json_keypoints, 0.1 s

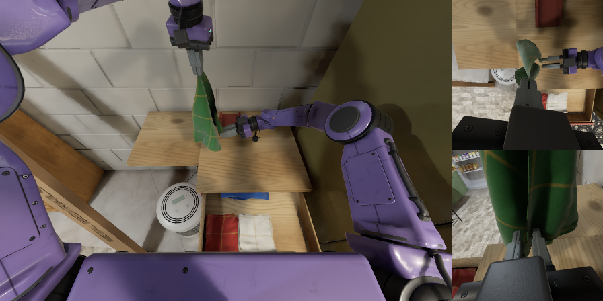R 581 14 1027, -10 95 -31, 99 10 0, 18. L 578 82 1309, 21 0 -98, -21 -98 -4, 2. Base. Head 0 54. Camera 123 0 1530, 58 0 -81, 0 -100 0
{"right": {"points": [592.8, -99.9, 1064.1, 562.4, 11.8, 1027.3, 599.9, 15.6, 1027.2]}, "left": {"points": [553.0, 82.1, 1426.8, 575.7, 71.4, 1308.9, 580.2, 92.7, 1309.9]}, "base": [0.0, 0.0, 0.000], "head": [-0.001, 0.949]}

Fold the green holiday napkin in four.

{"right": {"points": [592.2, -98.3, 1063.8, 561.8, 13.4, 1026.9, 599.3, 17.2, 1026.8]}, "left": {"points": [553.1, 82.2, 1426.8, 576.0, 72.4, 1309.0, 580.2, 92.1, 1309.9]}, "base": [0.0, -0.2, 0.000], "head": [-0.001, 0.946]}
